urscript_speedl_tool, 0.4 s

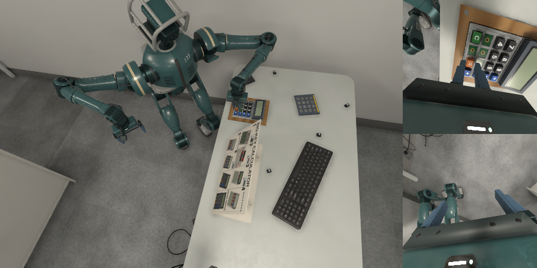R -465 948 503, 0 100 0, -88 0 -48, 110. L 81 1093 737, 0 100 1, 97 0 -26, 21. Base. Camera 1134, -11 88 46, 99 12 0

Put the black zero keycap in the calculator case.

speedl(in_tool([0.000, 0.000, 0.000, 0.00, 0.00, 0.00]), a=5) # right
rq_move(0) # right
speedl(in_tool([0.125, 0.118, -0.124, 0.00, 0.16, 0.02]), a=5) # left
rq_move(189) # left
set_base([0.000, 0.000, 0.000])
